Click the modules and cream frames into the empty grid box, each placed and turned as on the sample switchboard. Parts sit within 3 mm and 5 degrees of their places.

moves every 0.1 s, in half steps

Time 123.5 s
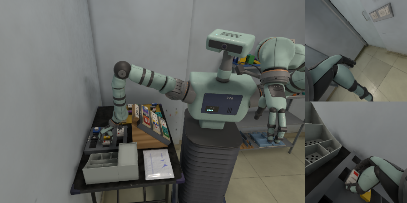C528 R433682465501598482401499489039t513514604i518565605m503565605e466569471 L577569349500600500513500599080t513510603i518411604m503410605e649544398

hold
Rt502527493i500483496m500490498
R503496502500500497500t501509499i500494500m500497500
Rt500499500i500501500m500501500
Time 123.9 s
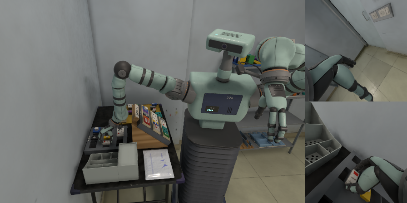C528 R433682465501598482401500489040t513513604i518565605m503565605e466569470 L577569350500600500513500599080t513510603i518411604m503410605e649544398

R503496502t500499500i500501500m500501500
R503494502t500499500i500502500m500502500
R502492501t500498500i500502500m500502500
R502484501t500494500i500505500m500505500
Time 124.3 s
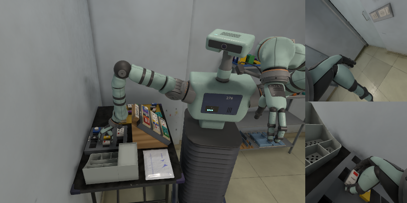C528 R433682465502598482401500489045t513511605i518568605m503568605e467568470 L577569350500600500513500599080t513510603i518411604m503410605e649544398

R502474501t500491500i500507500m500508500
R502468501t500494500i500505500m500505500
R501466506t500498500i500501500m500502500
R498468523t500501500
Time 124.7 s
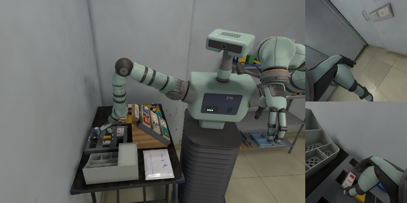C528 R433676465502598482401500489057t513504605i518574606m503574605e469563466 L577569350500600500513500599080t513510603i518411604m503410605e649544398

R494472545502500501500
R491472573
R488470596504500501500
R491472613504500501500
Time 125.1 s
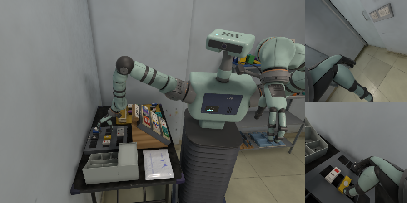C528 R430670480502599484401500489056t513505605i518573606m503574605e470562468 L577569350500600500513500599080t513510603i518411604m503410605e649544398

R496474622504500501500
R504476625504500501500
R514478625506500502500
R526482622506500502500
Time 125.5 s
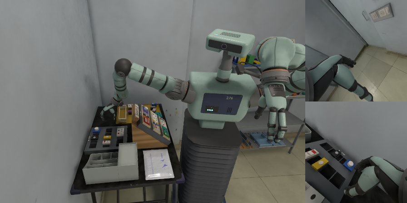C528 R431665507501599487401500489056t513505605i518573606m503574605e467567474 L577569350500600500513500599080t513510603i518411604m503410605e649544398

R539486619506500502500
R555490613507500500500
R568496606507500500500
R581502595506500502500
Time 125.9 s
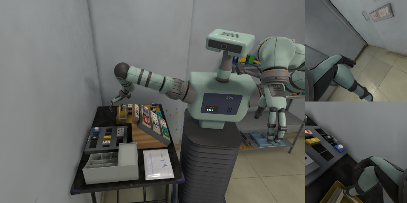C528 R442664532501600492401500489056t513505605i518573606m503574605e463576485 L577569350500600500513500599080t513510603i518411604m503410605e649544398

R593506587504500501500
R605510573506500499500
R612516561507500500500
R616520549
